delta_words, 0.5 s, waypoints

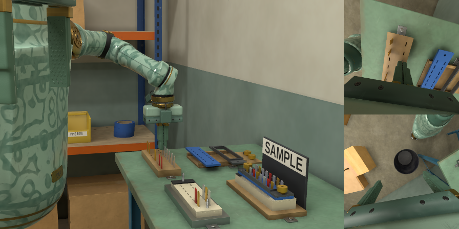R -130 47 418, 0 100 0, 14 0 99, 110. L -26 334 1288, 0 100 0, 97 0 26, 1. Base. Camera 384, 0 18 98, 100 -1 0

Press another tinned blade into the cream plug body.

R right 0 L right 1 up 49 near 5 close 1
